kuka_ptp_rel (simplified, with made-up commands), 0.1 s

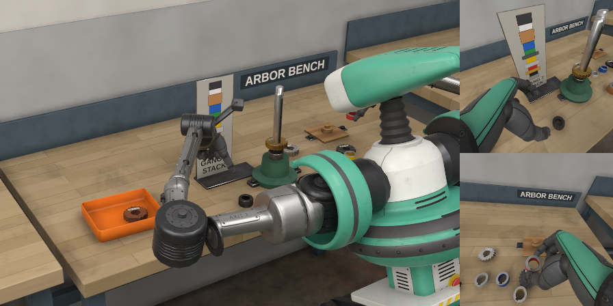R joints 92 89 -58 125 -104 58 -108, 563 -284 126, 18 46 -87, 93 -36 1, 18, tips 15 23 124, 15 67 125, 7 45 63, -10 41 57, -22 41 52. L joints 119 88 -84 129 101 -54 40, 498 192 134, -8 -49 -87, -98 19 -1, 68, tips 15 -5 124, 24 -88 125, 6 -89 125, -10 -40 66, -22 -39 60. Torso joints 77. Base. Camera -769 1017 957, 74 -49 -47, -54 -84 2

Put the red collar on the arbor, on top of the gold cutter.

R: PTP_REL {A1 7.27, A2 -2.71, A3 -4.41, A4 -0.20, A5 0.94, A6 2.82, A7 0.77}
R: GRIP(3.4)
R: SET_ring({ring_x -0.9, ring_y 1.4, ring_z -1.1})
L: GRIP(68.3)
